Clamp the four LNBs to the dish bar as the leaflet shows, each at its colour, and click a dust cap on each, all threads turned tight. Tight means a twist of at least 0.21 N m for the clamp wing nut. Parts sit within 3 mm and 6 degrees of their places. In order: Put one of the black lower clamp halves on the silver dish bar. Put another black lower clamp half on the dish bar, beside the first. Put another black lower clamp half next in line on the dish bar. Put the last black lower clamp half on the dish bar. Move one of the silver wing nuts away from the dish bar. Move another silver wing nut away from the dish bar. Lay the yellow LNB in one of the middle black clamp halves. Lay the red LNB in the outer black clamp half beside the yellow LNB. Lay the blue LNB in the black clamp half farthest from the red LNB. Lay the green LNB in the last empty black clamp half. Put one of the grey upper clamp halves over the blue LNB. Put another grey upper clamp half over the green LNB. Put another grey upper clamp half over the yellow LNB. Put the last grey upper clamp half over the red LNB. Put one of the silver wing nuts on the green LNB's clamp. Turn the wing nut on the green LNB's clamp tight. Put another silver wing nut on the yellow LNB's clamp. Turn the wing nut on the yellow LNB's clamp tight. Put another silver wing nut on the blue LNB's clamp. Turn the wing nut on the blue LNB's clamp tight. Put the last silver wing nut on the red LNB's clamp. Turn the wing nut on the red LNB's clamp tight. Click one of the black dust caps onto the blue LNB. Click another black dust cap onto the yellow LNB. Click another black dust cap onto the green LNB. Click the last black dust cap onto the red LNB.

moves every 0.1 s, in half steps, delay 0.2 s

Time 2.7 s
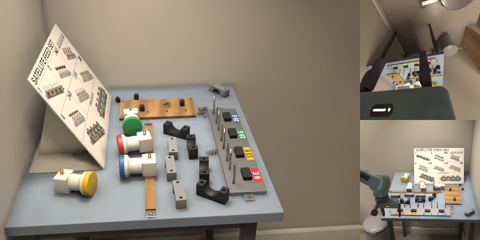C529 R626601480501600500504500400072e623521404

hold
R486500489500498500500
R465502472501494498500
R451504459504490497500
R449504455504488497500
R434504443502486496500
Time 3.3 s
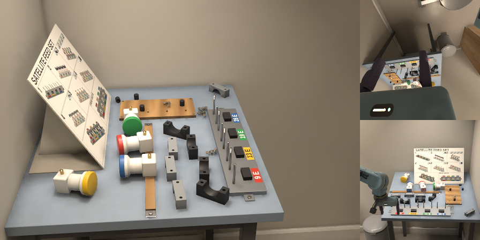C529 R621601476501600500507500400072e623520401

R416506430502484496500
R407506421502482496500
R404506418503482495500
R403506420504480495500
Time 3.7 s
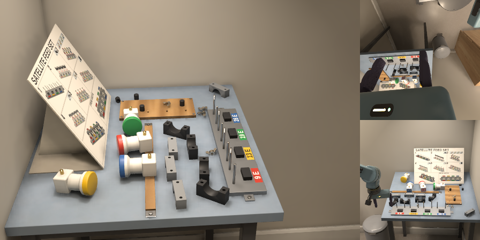C529 R605603463504600503519502402072e622519391

R404506418504480495500
R408506420502482496500
R403508420500482496500
R405508421501480494500
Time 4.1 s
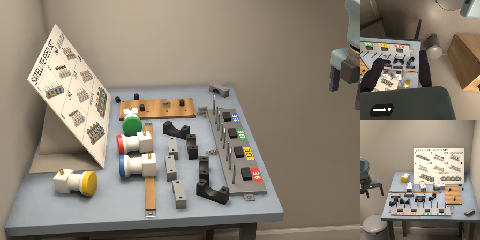C529 R586604447507600506531504405072e622518381

R402506419503480495500
R403506420502482496500
R407508421500482496500
R404508418501482494500
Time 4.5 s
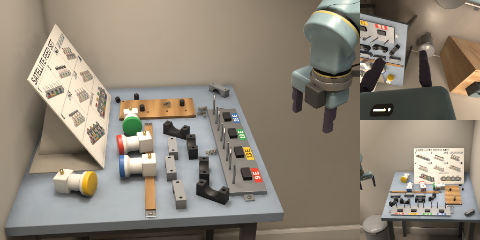C529 R562605427510599510547504412072e619518381

R405506421501482494500
R404506418500480496500e432516538
R405506421500480496500
R405506421501482494500
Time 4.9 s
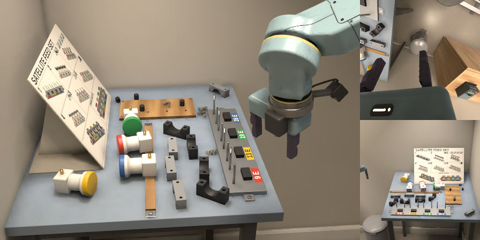C529 R541607410513598512559502419072e608520388

R405508421501482494500
R407508421501482494500
R406506419501482494500
R418506431500484496500
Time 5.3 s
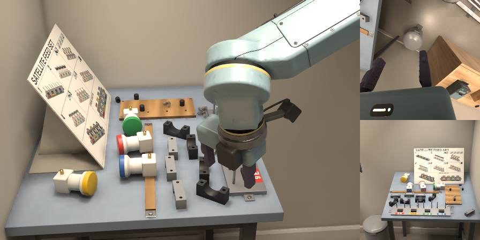C529 R520608392516597516570500429072e589526394

R439506448500488496500
R450504460500490496500
R450504460499490497500
R466502470499494497500
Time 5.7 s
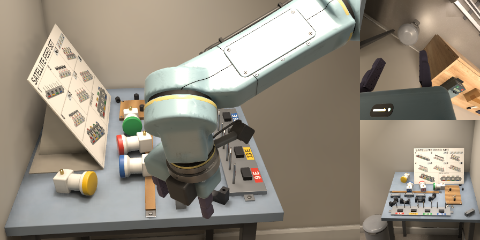C529 R503610378519597518578497437072e570535392

R486500487
R498500499
hold
hold
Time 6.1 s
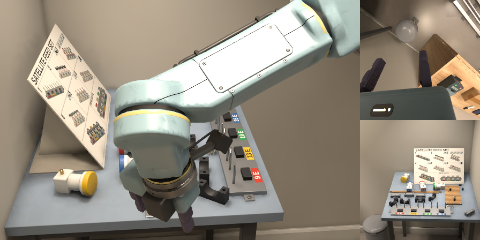C529 R497610373520596519580495440072e562540389

B500498497
B500493488
B500487476
B500481463
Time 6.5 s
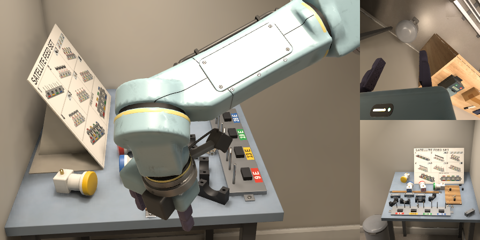C529 R497610374520596519580495440072e562540389

B501475453
B503469444
B504464436
B506461431
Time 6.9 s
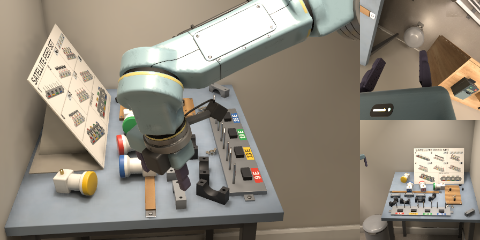C529 R497610401522596516572496430072e563540405

B509459426
B511459425
B514460424
B516461425
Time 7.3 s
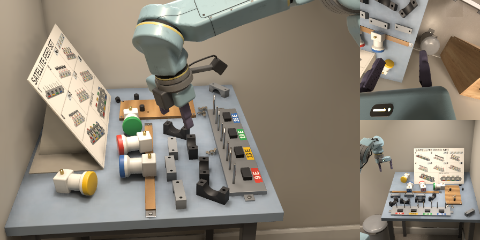C529 R501610443524596512557495418072e568540438

B516465431
B517468436
B516474443
B515479453
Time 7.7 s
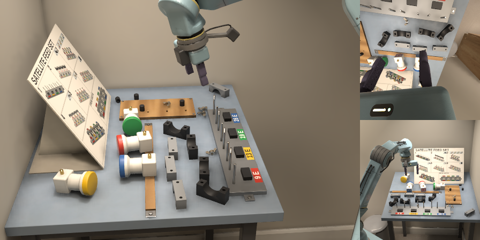C529 R515610497526596505535495406072e577540471

B511486463
B504495475
B499500487
hold
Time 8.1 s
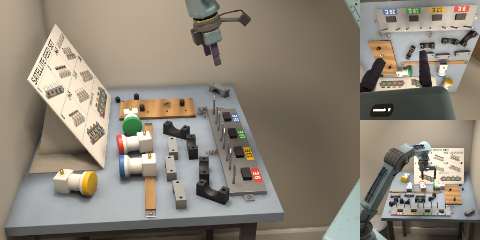C529 R525610523527596501522495403072e584540492

hold
hold
hold
hold
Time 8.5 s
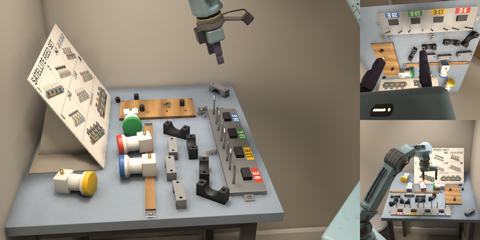C529 R526610523527596501521495402072e586540492

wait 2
E507501
E528504
E559508
E592512
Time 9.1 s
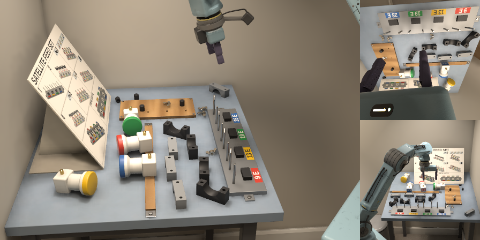C529 R526610523527596501521495402072e586540493

E619515
E637518
E643518
E635518
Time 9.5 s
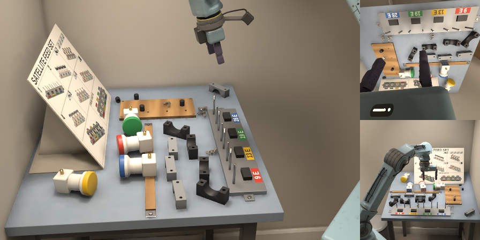C529 R526610523527596501521495402072e586540493

E617515
E587511
E552507
hold
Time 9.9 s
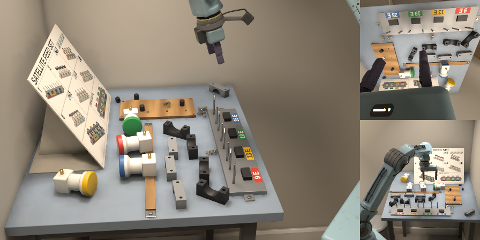C529 R526610523527596501521495402072e586540493

hold
hold
hold
hold
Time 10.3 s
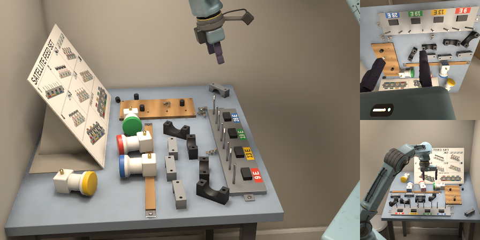C529 R526610523527596501521495402072e586540493

hold
R498512483501506502463
R498526462504512505500
R496540437504518507500
R496552422505524509500
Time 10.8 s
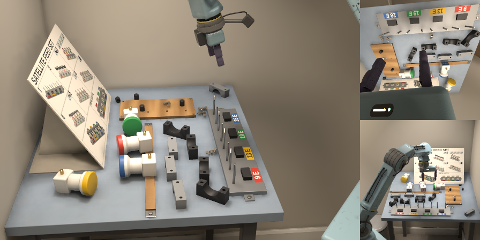C529 R526612521526597501518496402068e586540492

R494560410506530510500
R494562405505532512500
R494564402505532512500
R493566400505532512500
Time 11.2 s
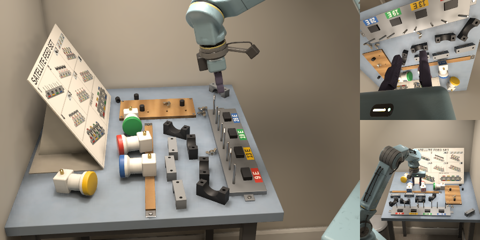C529 R525624503519598501498501400035e586537487

R493564403504532510500
R494566402502534511500
R493566400502534511500
R494564402502532511500e458510467
